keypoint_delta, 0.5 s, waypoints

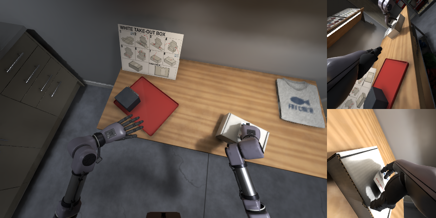R 456 712 114, 44 89 -13, 27 0 96, 81, tips 15 2 124, 26 105 124, 5 91 125, -11 40 66, -27 38 59. L -198 665 139, 14 89 43, -91 29 -30, 29, tips 56 -104 74, 30 -143 97, 5 -153 102, -20 -144 97, -44 -122 85. Base. Head 0 69. Camera 808, 0 93 36, 100 0 0

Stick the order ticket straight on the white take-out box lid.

R507490511506501509504496501t500501500i499493500m500500500r500500500l500500499 L500499500504499502495502500t500500501i500500500m500501500r500500501l500501500 B500500500 E501500
